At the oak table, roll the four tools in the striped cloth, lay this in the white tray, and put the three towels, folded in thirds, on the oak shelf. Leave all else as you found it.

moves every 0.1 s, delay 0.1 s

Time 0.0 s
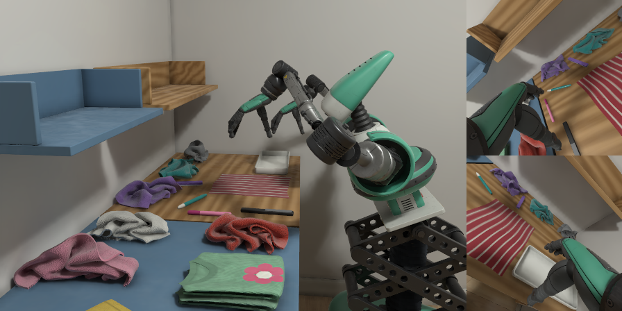C514 R556586699500600500401500515096t515488623i521606624m504606625r487607622l472604602e633580748 L515569597500600500599500484096t515512623i521394624m504394625r487393622l472396602e561559519

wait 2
Li501500500r500511501l500502501
Li502500500m501500500r500542494l502524507
Li502500500m502500500r502563467l506554496
Lr503551448l507561468
Lr502523457l505539455
Ll501510465
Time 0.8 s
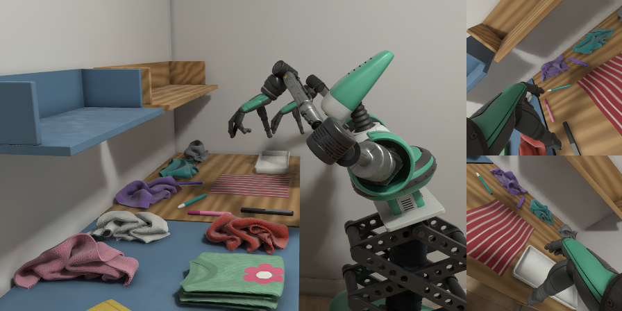C514 R556586699500600500401500514096t515488623i521606624m504606625r487607622l472604602e633580748 L515569597500600500599500484096t515512623i523395624m505394625r488450602l476438605e561559519

Ll500499484
Li501502501r500499495
L501500500500501500500t500494501i501509501m500506500l501500497
L501502499500503500500t500489501i500514501m500512500
L502504498500506500500t500489501i500512500m500512500
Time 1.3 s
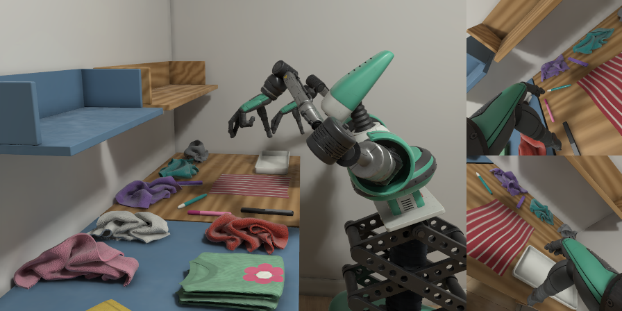C514 R556586699500600500401500514096t515488623i521606624m504606625r487607622l472604602e633580748 L515569597500600500599500484096t515511623i524398625m506395625r490460567l479461561e561559519

L503507496500510500500t500488500i500510500m500512500
L504510495500514500500t500487500i500511500m500512500
L504512495500516500500t500488500i500512500m500512500
L505512495500517500500t500488500i500509500m500512500
L505512495500517500500t500487499m500506499r500500499l500500499
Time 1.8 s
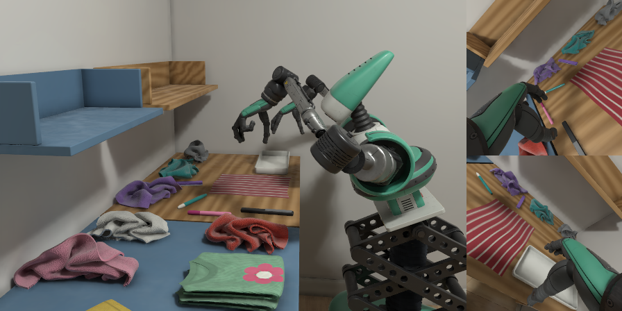C514 R556586699500600500401500514096t515488623i521606624m504606625r487607622l472604602e633580748 L516573595500600500594500465059t515491624i524418626m506416625r490460566l479461560e563565514

L505512494500517500500t499500500m500501500l500500499
L504512494501517500500t500499500m500501500l501500500
L505512494501517500500t501488499i499508499m500508499r500500499l500500499
L505513495500517500500t500499500i500501500m500502500r500500501l500500501
L505512495500517500500i500499500
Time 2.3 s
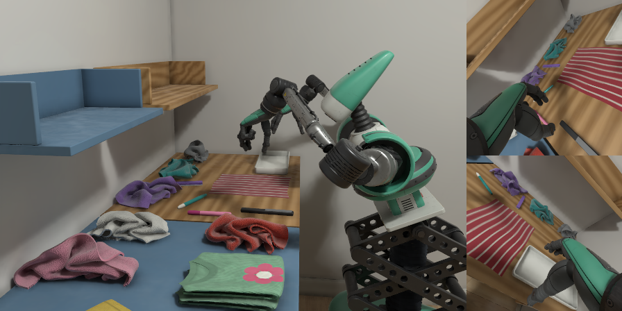C514 R556586699500600500401500514096t515488623i521606624m504606625r487607622l472604602e633580748 L519580592499600500578501438042t515481624i524425625m506424625r490460565l479461559e568572508

L505512495500517499500r500500501l500500501
L505512494500516499500i500498500
L504512494500516500500e507506494
L504512495500517500500e507505493
L505512495500517500500e506505495
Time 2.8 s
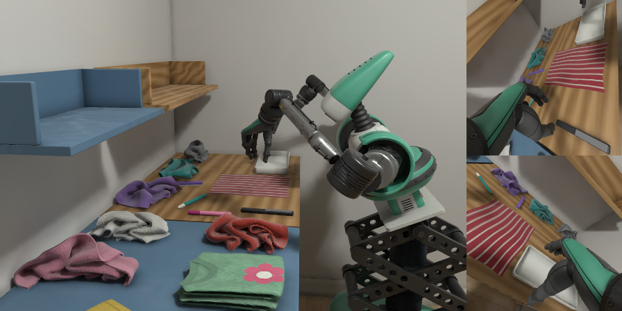C514 R556586699500600500401500514096t515488623i521606624m504606625r487607622l472604602e633580748 L521586590500600500558500419045t515483624i523424625m506423625r490460566l478461560e572577504

L505512495500517500500e505506496
L504512494500517500500
L504512494500517500500
L505513495500517499500
L505512495500517499500
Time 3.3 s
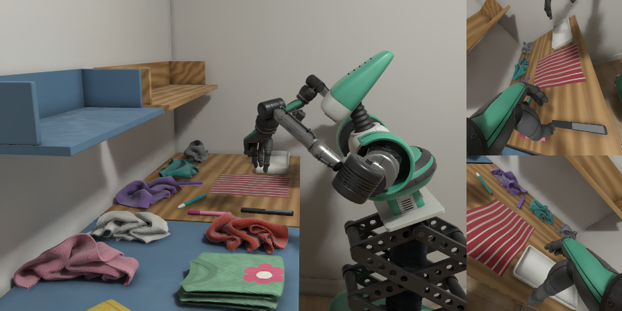C514 R556586699500600500401500515096t515488623i521606624m504606625r487607622l472604602e633580748 L523593587499600500527500404045t515483624i523423625m506423625r490460566l478461560e574580503

L505512495500517500500
L505512495500517500500
L505513495500516500500
L504514495500516500500
L504517495500514500500
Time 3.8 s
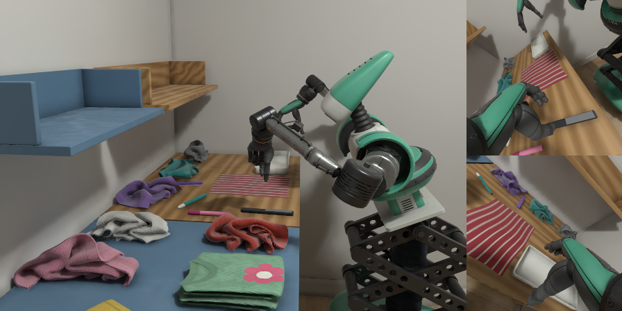C514 R556586699500600500401500514096t515488623i521606624m504606625r487607622l472604602e633580748 L526600584500600500497500400045t515483624i523423625m506423625r490460566l478461560e574582502

L504521496500511500500
L503526498500507500500
L501524499
L500517499499501500500
L500509500
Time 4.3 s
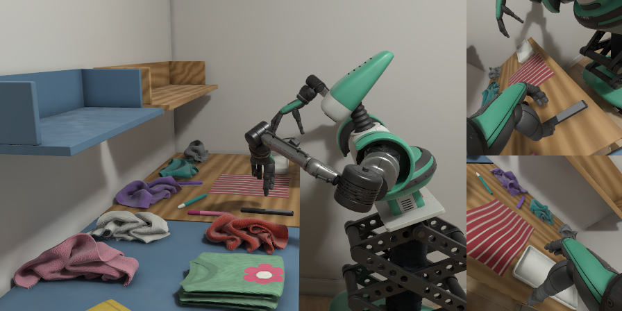C514 R556586699500600500401500514096t515488623i521606624m504606625r487607622l472604602e633580748 L527610583500600500480500402045t515483624i523423625m506423625r490460566l478461560e575585502

hold
hold
hold
L500501500
L500504500
L501510499
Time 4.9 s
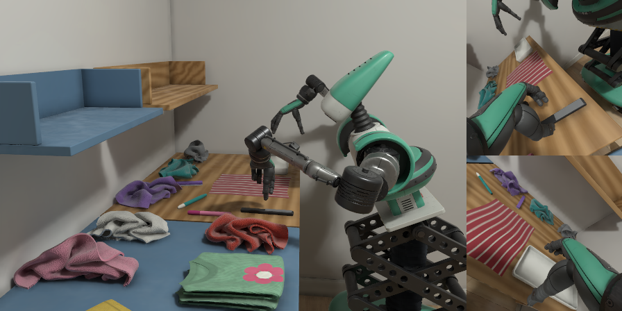C514 R556586699500600500401500514096t515488623i521606624m504606625r487607622l472604602e633580748 L527614583500600500479500402045t515483624i523423625m506423625r490460566l478461560e575586502

L501515499
L500518499
L500520500
L500519500
L501517499e504500498
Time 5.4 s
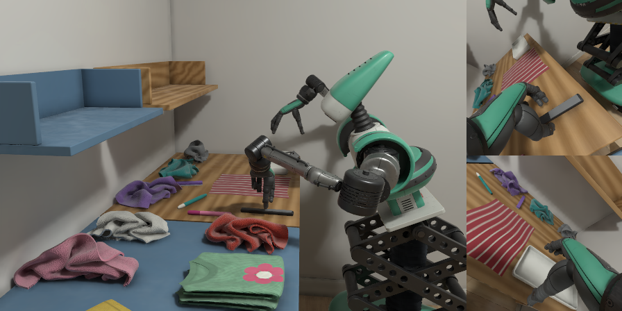C514 R556586699500600500401500514096t515488623i521606624m504606625r487607622l472604602e633580748 L527622582500600500479500402045t515483624i523423625m506423625r490460566l478461560e576587501

L501511499
L500506500
hold
L500501500
hold
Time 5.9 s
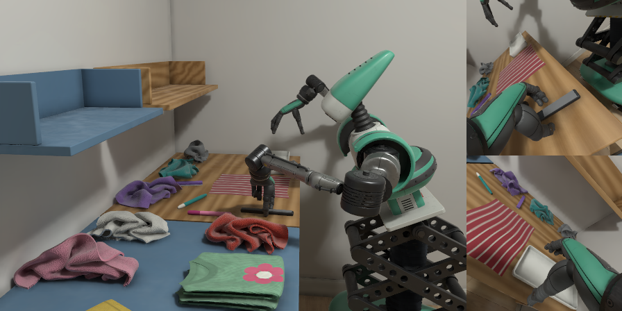C514 R556586699500600500401500514096t515488623i521606624m504606625r487607622l472604602e633580748 L527627582500600500479500402045t515483624i523423625m506423625r490460566l478461560e577588501

hold
L500501500
L500502500
L500503500
hold
Li501499500m501500500
Lt501500500
Lt501497500i500502500m500502500
Lt500495500i500505500m500504500
hold
Lt500495500m500504500
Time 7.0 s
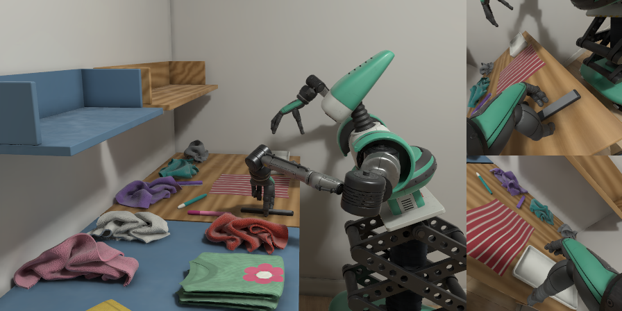C514 R556586699500600500401500514096t515488623i521606624m504606625r487607622l472604602e633580748 L527627582500600500479500402041t515482624i524424625m506426625r490460566l478461560e577588501

Lt500496500i500505500m500504500
Lt500495500i500505500m500504500
Li500505500m500504500
Lt500495500i500506500m500504500
Lt500495500i499506500m500504500
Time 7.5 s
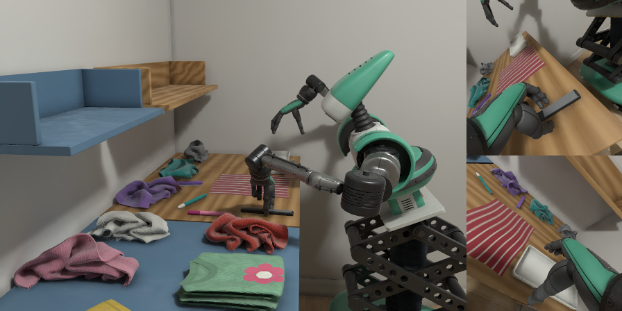C514 R556586699500600500401500514096t515488623i521606624m504606625r487607622l472604602e633580748 L527627583500600500479500402033t515478625i524428626m506432625r490460566l478461560e577588501

Lt500495500i499507500m500504501
Lt500495500i499507500m500504501
Lt500495500i500508499m500505500
Lt500495500i500509499m500506500
Lt500500499i500509499m500501499
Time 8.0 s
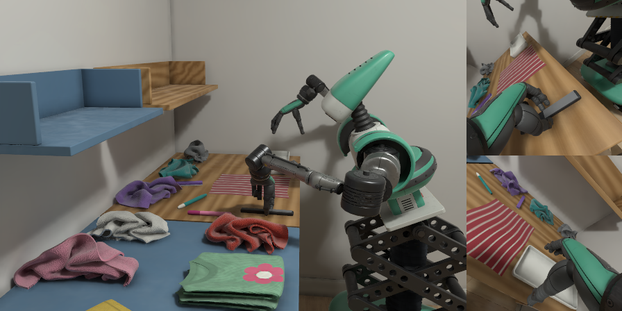C514 R556586699500600500401500515096t515488623i521606624m504606625r487607622l472604602e633580748 L527627583500600501479500402021t515472625i524434626m506437626r490460566l478461560e577588501

Li500506499
Lt500494498i499502499m500504498r500500499
Lt501486497i499504498m500506498r500500497l501500498
Lt502480495i498507498m499509497l501500497
Lt502481495i498508498m499509497r500500497
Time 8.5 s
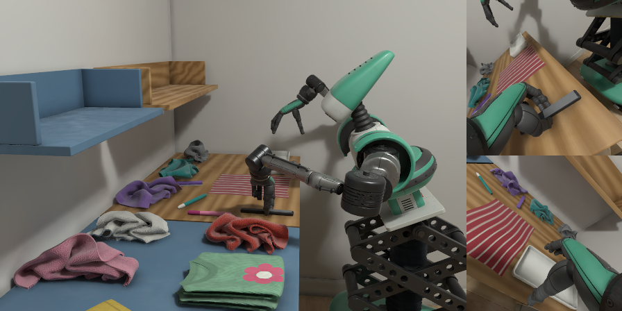C514 R556586699500600500401500514096t515488623i521606624m504606625r487607622l472604602e633580748 L527627583500600500479500402018t515471624i524438625m507438625r490460565l479461559e577588501

Lr500500497l501500497
Li499509497m500510496r500500497
Lr500500497l501500498
Lr500500497l500500498
L500502499
L500500499r500499497l500500498
L500496499
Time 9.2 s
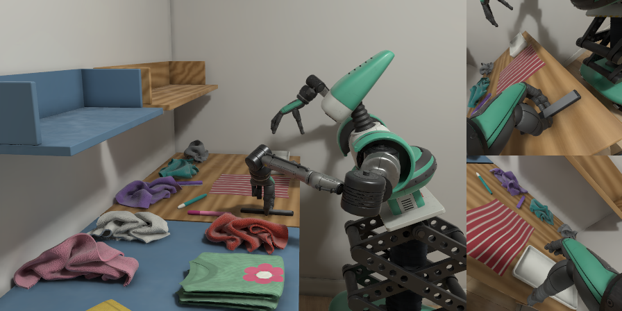C514 R556586699500600500401500514096t515488623i521606624m504606625r487607622l472604602e633580748 L527627582500600500479500402017t515470624i524438625m507439625r490460560l479461554e577588501

L500487500
R501499500 L500478501r500499499l500499499
L500475502501499500500
L500476505501497499500
L500482512500493499500r499499499l500499499
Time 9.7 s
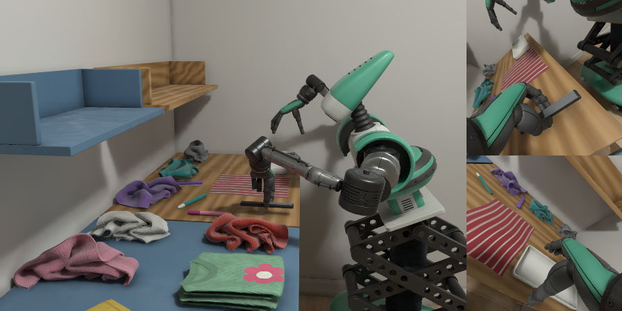C514 R556586699500600500401500515096t515488623i521606624m504606625r487607622l472604602e633580748 L527620583500600500480500402017t515470624i524439625m507439625r490459557l479460552e577587501

L499489519500489500500
L499495524500485500500
L498498527500483500500
L498500528500483500500e491494505
L499500529500483500500
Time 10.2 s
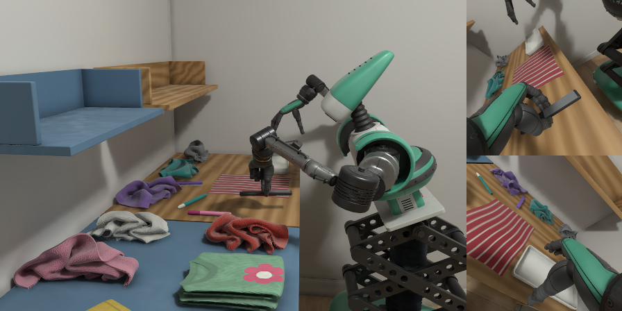C514 R556586699500600500401500514096t515488623i521606624m504606625r487607622l472604602e633580748 L527614593501600500501500400017t515470624i524439625m507439625r490458556l478459551e572585503

L499499528500482501500
L499500528500482501500
L498500528500482500500
L499500529500482500500
L499499529500482500500
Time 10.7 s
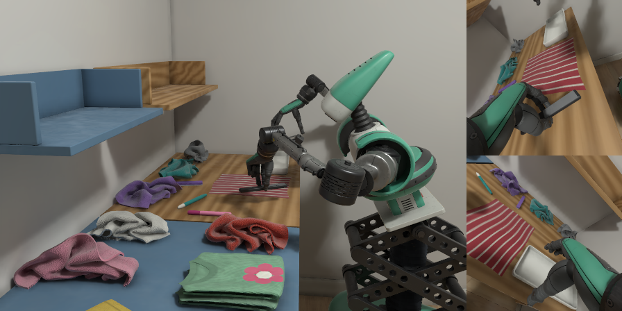C514 R556586699500600500401500515096t515488623i521606624m504606625r487607622l472604602e633580748 L526615606500600500529500404017t515470624i524439625m507439625r490458556l478459551e565582508

L499499529501483500500
L499499528501483500500e481488521
L499500528500482500500
L498499528500482501500
L498499529500482501500
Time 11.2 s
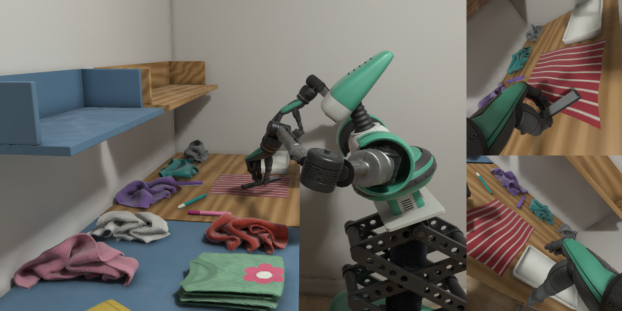C514 R556586699500600500401500515096t515488623i521606624m504606625r487607622l472604602e633580748 L525615622501600500561499420017t515470624i524439625m507439625r490458556l478459551e554577519

L499499529500482500500
L499499529500482500500
L499499528500482501500
L499500528500483501500
L499500528500483500500e489488540
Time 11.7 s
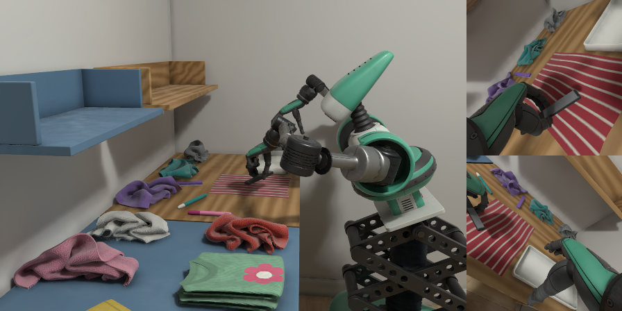C514 R556586699500600500401500515096t515488623i521606624m504606625r487607622l472604602e633580748 L524614638500600500583500444017t515470624i524439625m507439625r490458556l478459551e544572538

L499499528501482500500e492487541
L499499528501482500500
L499501527500483500500
L498503524500486500500
L499507520500488501500
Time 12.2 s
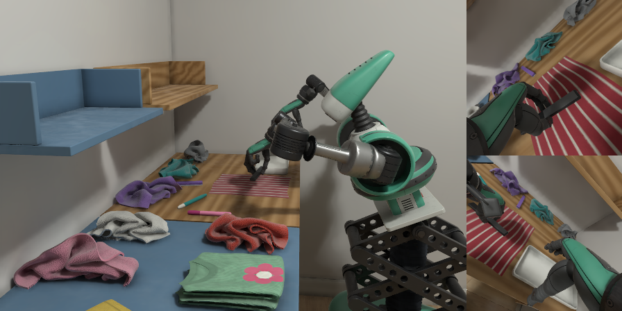C514 R556586699500600500401500514096t515488623i521606624m504606625r487607622l472604602e633580748 L524615651501600501595499470017t515470624i524439625m507439625r490458556l478459551e540567559

L500513512500492501500
L501517505
L500520501500499500500
L500519500e499504502
L500514500e499504501
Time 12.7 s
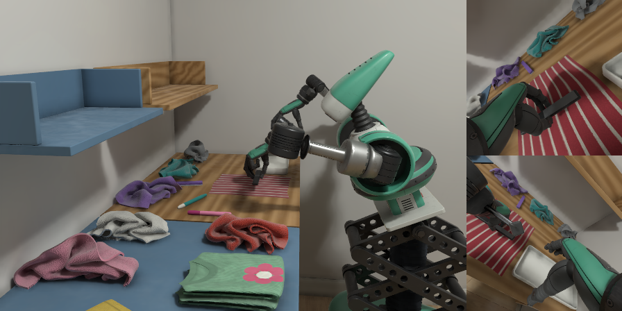C514 R556586699500600500401500514096t515488623i521606624m504606625r487607622l472604602e633580748 L523622658500600500599500485017t515470624i524439625m507439625r490458556l478459551e539570568

L501507500e499503500
L501503500e500500500
hold
hold
hold
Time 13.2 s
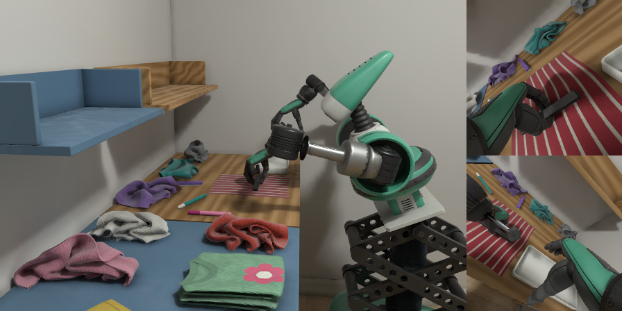C514 R556586699500600500401500515096t515488623i521606624m504606625r487607622l472604602e633580748 L523626658500600500599500485017t515470624i524439625m507439625r490458556l478459551e538570569

Lt501486496i499506498m499507498r500499500l500499500
Lt500495499i500502499m500502499l500499500
Lt500501500i500499500m500499500r500501500l500501500
Lt500501500i500499500r500501500l500501500
Lt500502500i500498500m500498500
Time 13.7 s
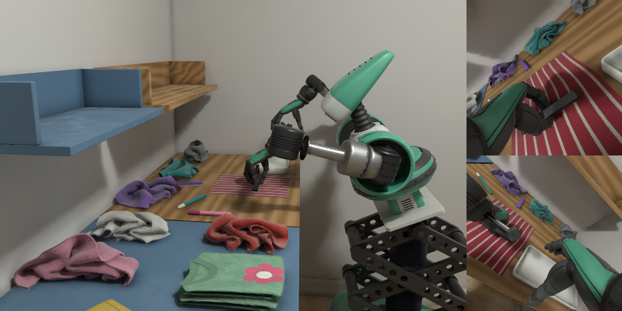C514 R556586699500600500401500514096t515488623i521606624m504606625r487607622l472604602e633580748 L523626658500600500599500485019t515472624i524438625m507437626r490458556l478458551e538570569

Lt500502500i500498500m500498500
Lt500505500i500494500m500493500r500500501l501500501
Lt500510500i500489500m500489500r500501504l501502503
Lt500507500l501501505
Li499494500r500501507
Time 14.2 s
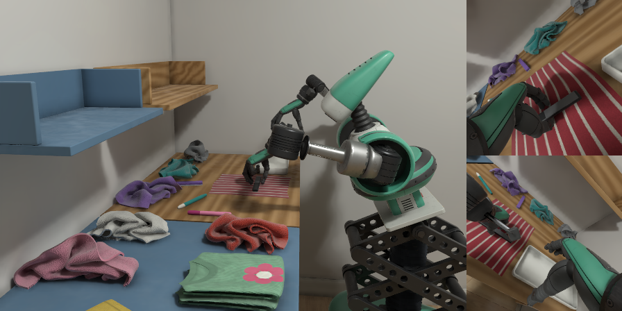C514 R556586699500600500401500514096t515488623i521606624m504606625r487607622l472604602e633580748 L523626658500600500599500485032t515477625i524431625m507430626r490459558l478460552e538570569

Lt500501500l501500502
Lm499499499r500500504l500500502
Lr500500502
Lr500500502l500500502
hold
Ll501500502
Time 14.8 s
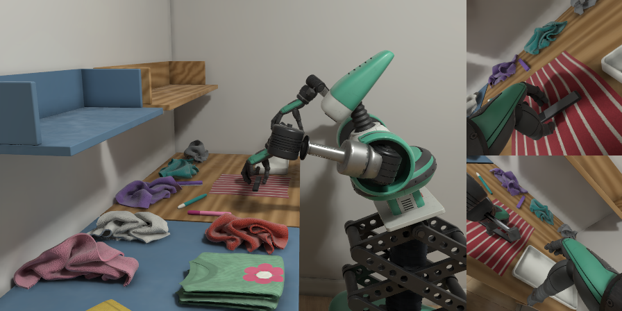C514 R556586699500600500401500514096t515488623i521606624m504606625r487607622l472604602e633580748 L523626658500600500599500485042t515482624i523425625m506424625r490460566l478461558e538570569

hold
L500499499
L500496499
L500491500
L500483500
R500499501 L498476500500501500500
R499499502500498500500 L494476500499504500500
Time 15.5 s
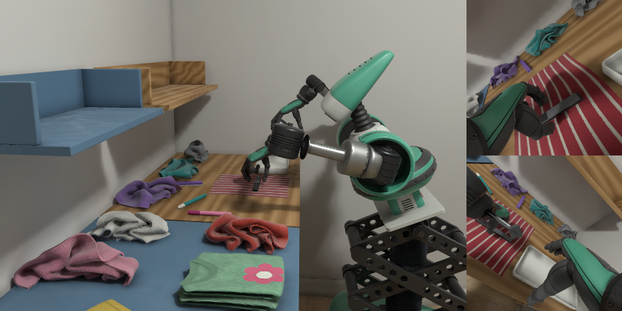C514 R556586699500600500401500514096t515488623i521606624m504606625r487607622l472604602e633580748 L523623658500600500599500485042t515482624i523425625m506424625r490460566l479461560e539569568

R498499504500497500500 L489481500499508501500
R496498508500495500500 L483489500499512502500
R495497510500494500500 L478495499498515503500
R495497511500494500500 L476499499498517503500
R495498511500493500500 L475500499498517502500
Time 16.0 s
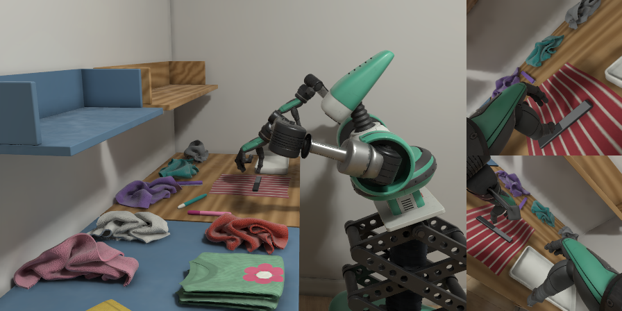C514 R554586702500600500400500508096t515488623i521606624m504606625r487607622l472604602e632583749 L516614658497600498595502469042t515482624i523425625m506424625r490460566l479461560e539568565

R495497511500493500500 L475500500498517502500e499505492
R495497511500493500500 L475500500498517503500e500502492
R496497511500493500500 L476500499498517503500e499506493
R496497511500493500500 L476500499498517503500e499506495
R495497511500494500500 L476500499498517503500e498508498
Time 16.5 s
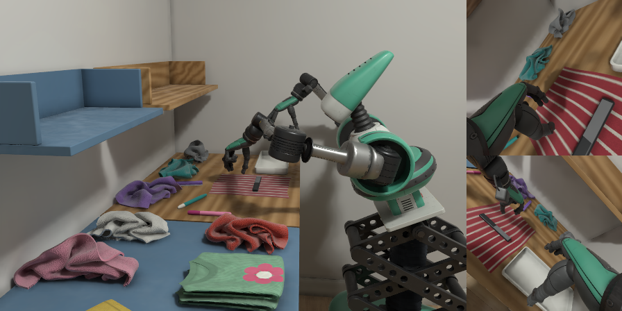C514 R552584708500600500400500495096t515488623i521606624m504606625r487607622l472604602e631586749 L503614658492600495581503441042t515482624i523425625m506424625r490460566l479461560e539571560

R495497511500494501500 L475500499498517503500e498509499
R495498511500493501500 L475501499498517503500e498509500
R495497511500493500500 L475500499498517503500
R495497511500493500500 L476500499498518503500
R495497511500493500500 L476499499498518503500
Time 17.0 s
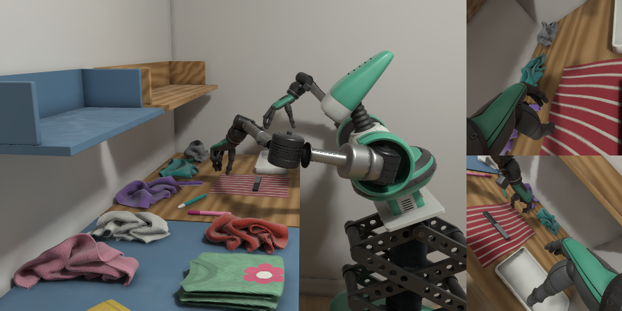C514 R549583714500600500401500483096t515488623i521606624m504606625r487607622l472604602e631587749 L489615658486599495558504419042t515482624i523425625m506424625r490460566l479461560e538575560

R495497511500493500500 L476500500498517503500
R495497511500494500500 L476500500497517503500
R495497511500494500500 L476500499497517503500
R495497510500493500500 L476501499497517503500
R496497509500494500500 L475502500498516503500
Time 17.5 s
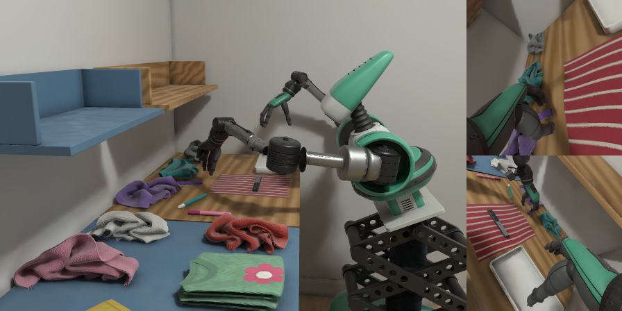C514 R546582719500600500404500472096t515488623i521606624m504606625r487607622l472604602e631585749 L477615658480598496533502406042t515482624i523425625m506424625r490460566l479461560e537580567

R496498508500495500500 L475504501499513502500
R498498505 L475508501499509502500
R499499503500498500500 L477511501
L483510501499501501500
L490506501
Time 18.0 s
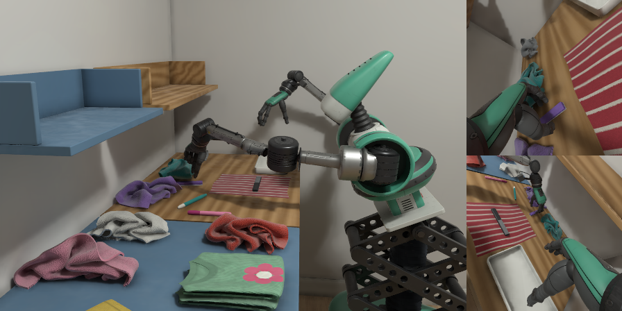C514 R544581723500600500407500464096t515488623i521606624m504606625r487607622l472604602e632582749 L463618659477597498510501401042t515482624i523425625m506424625r490460566l479461560e539583584

L496502500
hold
hold
hold
L500501500
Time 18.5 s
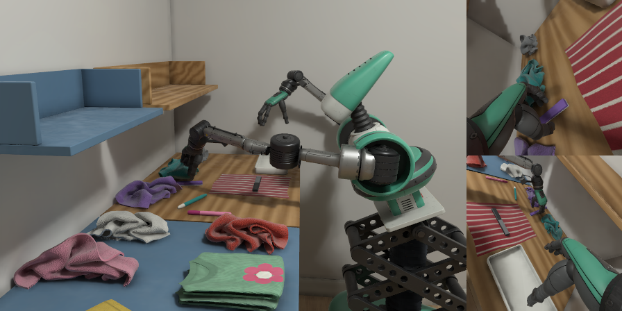C514 R544581723500600500407500463096t515488623i521606624m504606625r487607622l472604602e632582749 L460620659476597498510500401042t515482624i523425625m506424625r490460566l479461560e541582590

L500503501
L500508501
L500511502
L500513501
L500512502
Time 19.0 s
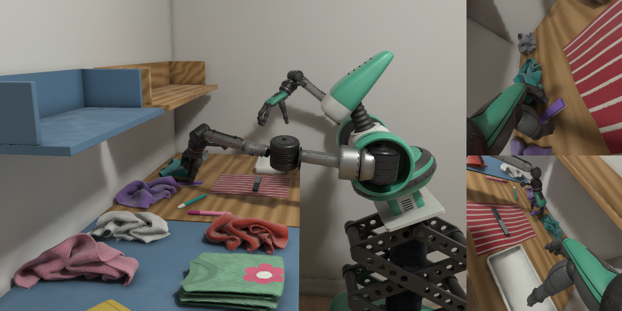C514 R544581723500600500407500463096t515488623i521606624m504606625r487607622l472604602e632582749 L460624659476597498510500401042t515482624i523425625m506424625r490460566l479461560e541584591

L500509501
L501505501500501500500
hold
L500503500i501499500
hold
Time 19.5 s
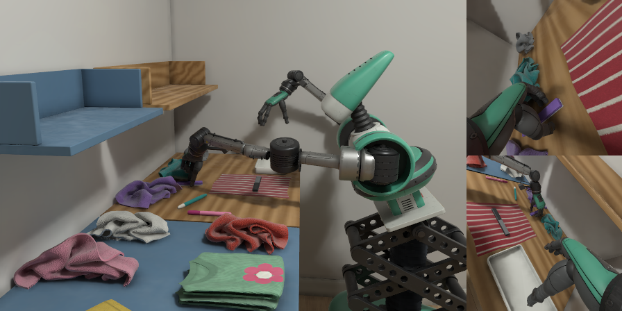C514 R544581723500600500407500463096t515488623i521606624m504606625r487607622l472604602e632582749 L460626660476597498510501400042t515482624i523425625m506424625r490460566l479461560e541586591

hold
Lt500497500i501501501m500502501
Lt500495500i501503501m500504501
Lt500495500i501504500m500505500
Lt500495500i501505500m500506500
Lt500495500i500505500m500506500
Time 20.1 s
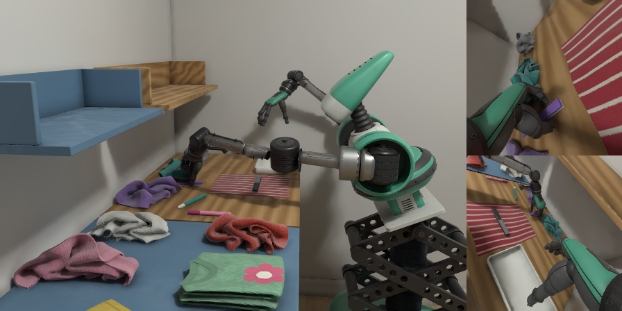C514 R544581723500600500407500463096t515488623i521606624m504606625r487607622l472604602e632582749 L460626660476597499510501400035t515478625i523427626m506428626r490460566l479461560e541586592

Lt500496500i500505500m500505500
Lt500496500i500506500m500506500
Lt500495500i500506500m500506500
Lt500495500i501506500m500506500
Lt500495500i501508500m500506500
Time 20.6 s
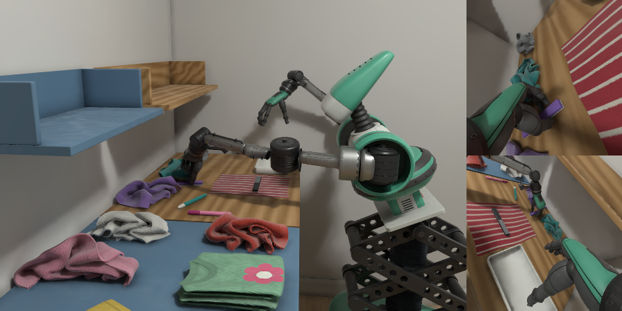C514 R545581723500600500407500463096t515488623i521606624m504606625r487607622l472604602e632582749 L460626661476597499510501400023t515471625i523430626m506437626r490460566l479461560e541586592

Lt500501499i500508499m500501499
Lt500501499i500509499
Li500509499
hold
hold
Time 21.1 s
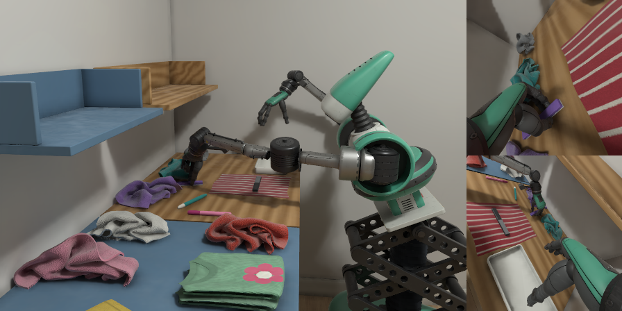C514 R544581723500600500407500463096t515488623i521606624m504606625r487607622l472604602e632582749 L460626661476597499510501400018t515472624i524438626m506438625r490460566l479461560e541586592

Lt500493498i499504498m500503499r500500499l500500499
Lt501486497i498506498m500506498r500500497l500500497
Lt502482495i498508497m500508497
Li498509497r500500497l501500497
Li499510497m499508497r500500497l501499498
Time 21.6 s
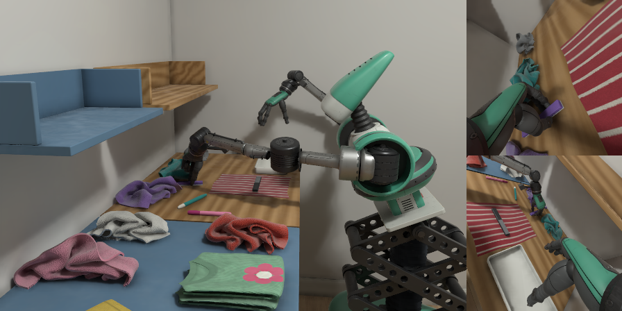C514 R545581723500600500407500463096t515488623i521606624m504606625r487607622l472604602e632582749 L461626661476597499510501400014t515469624i523440626m506440625r490460564l479461557e541586592

Lr500500497l501499498
Lr500500497l500500498
hold
Lm500507497r500499497l500500498
L500501498
L500498498
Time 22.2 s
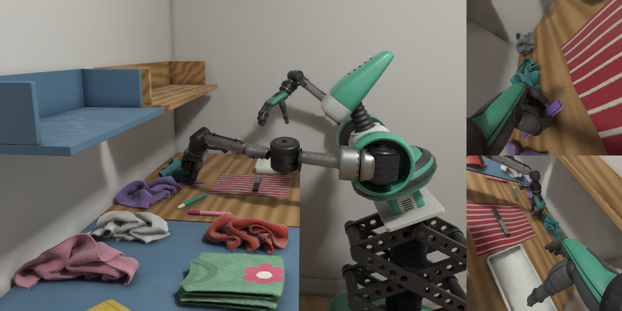C514 R544581723500600500407500463096t515488623i521606624m504606625r487607622l472604602e632582749 L460626660476597499510501400013t515469624i524441626m506441625r490460559l479460553e541586592

L501491498r500499498l500499498
L503484499t501487496i498508497m500506497
L505479500t501490497i498506498m500504498
L506478501r499498499l500499500
L509479502500499500500t501489497i499506498e497489486
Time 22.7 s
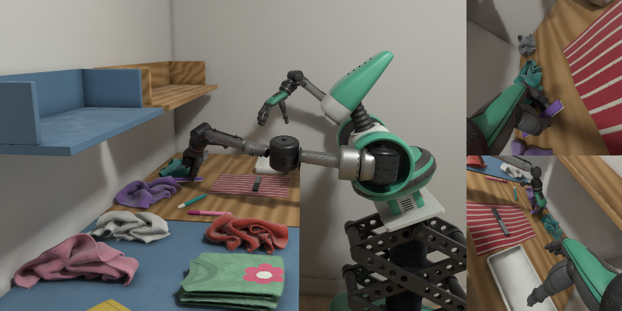C514 R544581723500600500407500463096t515488623i521606624m504606625r487607622l472604602e632582749 L461622660476597498510500400013t515469624i524442626m506441625r490459556l478459551e540583589

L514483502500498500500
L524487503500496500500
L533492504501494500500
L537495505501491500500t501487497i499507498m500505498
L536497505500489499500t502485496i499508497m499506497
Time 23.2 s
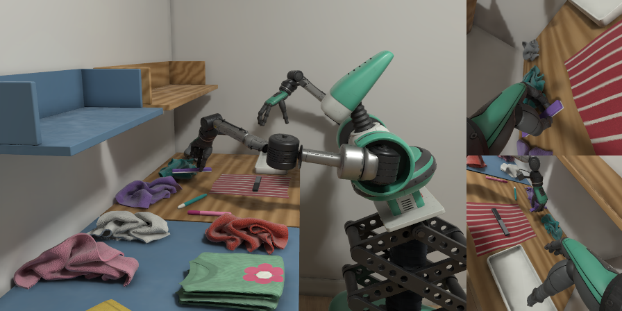C514 R544581723500600500407500463096t515488623i521606624m504606625r487607622l472604602e632582749 L471613661476597496515500401013t515469624i524441626m506440625r490457556l478458551e537580576

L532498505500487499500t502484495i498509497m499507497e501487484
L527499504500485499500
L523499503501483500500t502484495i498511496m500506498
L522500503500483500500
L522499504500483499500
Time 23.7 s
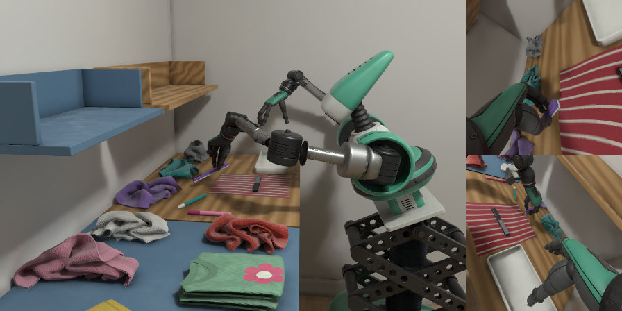C514 R544581723500600500407500463096t515488623i521606624m504606625r487607622l472604602e632582749 L487612663477597491539500408011t515468624i524441626m506442624r490457556l478458551e538574567

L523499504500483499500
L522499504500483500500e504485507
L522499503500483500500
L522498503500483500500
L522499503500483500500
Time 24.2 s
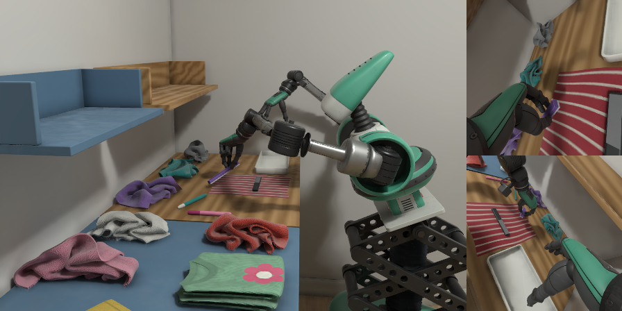C514 R544581723500600500407500463096t515488623i521606624m504606625r487607622l472604602e632582749 L499612664481597484566500425011t514468624i525441626m506442625r490457556l478458551e539567569

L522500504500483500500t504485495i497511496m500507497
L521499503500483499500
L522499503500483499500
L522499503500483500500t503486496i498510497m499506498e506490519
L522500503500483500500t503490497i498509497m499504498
